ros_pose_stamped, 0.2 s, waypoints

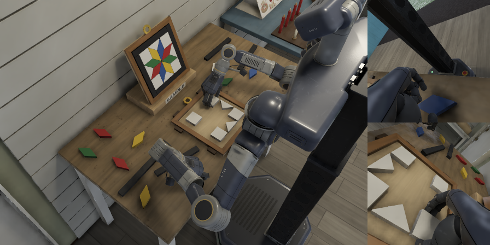R 435 -66 27, 1 1 -100, 0 100 1, 50, tips 15 13 125, 23 78 125, 6 78 126, -10 42 58, -22 41 52. L 252 321 30, 0 0 -100, 75 66 0, 30, tips 16 -16 107, 16 -78 110, 6 -44 74, -10 -40 66, -21 -39 59. Base. Camera -108 822 1243, 37 -46 -80, -78 -62 0
right_pose: {position: {x: 0.4348, y: -0.0659, z: 0.0270}, orientation: {x: 0.002, y: 1.000, z: 0.004, w: 0.004}}
right_gripper: {position: 0.0502}
right_thumb: {thumb_x: 0.0150, thumb_y: 0.0130, thumb_z: 0.1249}
right_index: {index_x: 0.0232, index_y: 0.0782, index_z: 0.1253}
right_middle: {middle_x: 0.0060, middle_y: 0.0781, middle_z: 0.1257}
right_ring: {ring_x: -0.0098, ring_y: 0.0420, ring_z: 0.0578}
right_little: {little_x: -0.0218, little_y: 0.0414, little_z: 0.0521}
left_pose: {position: {x: 0.2519, y: 0.3213, z: 0.0304}, orientation: {x: 0.412, y: 0.911, z: 0.001, w: 0.002}}
left_gripper: {position: 0.0295}
left_thumb: {thumb_x: 0.0156, thumb_y: -0.0163, thumb_z: 0.1074}
left_index: {index_x: 0.0155, index_y: -0.0777, index_z: 0.1101}
left_middle: {middle_x: 0.0061, middle_y: -0.0438, middle_z: 0.0737}
left_ring: {ring_x: -0.0096, ring_y: -0.0403, ring_z: 0.0656}
left_little: {little_x: -0.0214, little_y: -0.0388, little_z: 0.0593}
base: {forward: 0.0000, left: 0.0000, turn_left: 0.000}

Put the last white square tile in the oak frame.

right_pose: {position: {x: 0.4349, y: -0.0659, z: 0.0266}, orientation: {x: 0.002, y: 1.000, z: 0.005, w: 0.004}}
right_gripper: {position: 0.0355}
right_thumb: {thumb_x: 0.0151, thumb_y: 0.0210, thumb_z: 0.1245}
right_index: {index_x: 0.0237, index_y: 0.0737, index_z: 0.1245}
right_middle: {middle_x: 0.0059, middle_y: 0.0742, middle_z: 0.1249}
right_ring: {ring_x: -0.0099, ring_y: 0.0415, ring_z: 0.0585}
right_little: {little_x: -0.0213, little_y: 0.0406, little_z: 0.0526}
left_pose: {position: {x: 0.2521, y: 0.3214, z: 0.0268}, orientation: {x: 0.412, y: 0.911, z: 0.001, w: 0.002}}
left_gripper: {position: 0.0267}
left_thumb: {thumb_x: 0.0156, thumb_y: -0.0173, thumb_z: 0.1064}
left_index: {index_x: 0.0155, index_y: -0.0767, index_z: 0.1071}
left_middle: {middle_x: 0.0061, middle_y: -0.0438, middle_z: 0.0747}
left_ring: {ring_x: -0.0096, ring_y: -0.0403, ring_z: 0.0666}
left_little: {little_x: -0.0204, little_y: -0.0388, little_z: 0.0593}
base: {forward: -0.0001, left: 0.0000, turn_left: 0.000}
